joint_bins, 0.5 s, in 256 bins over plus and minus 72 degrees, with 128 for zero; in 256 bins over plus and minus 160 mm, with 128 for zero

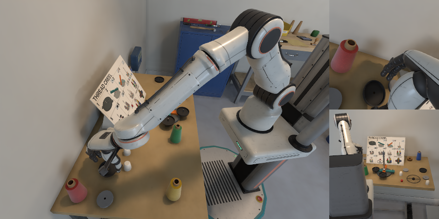R joints -15 42 89 -63 45 80, 755 86 54, -2 -1 -100, 78 -63 -1, 85, tips 22 13 177, 34 120 178, 9 119 178, -14 57 94, -31 56 85. Torso joints 508. Base. Camera 634 458 666, -18 -72 -66, -98 18 8

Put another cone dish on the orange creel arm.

128 130 127 128 126 128 159 128 128 128 128 128 128 128 128 128 128 128 128 128 128 128 128 128 128 128
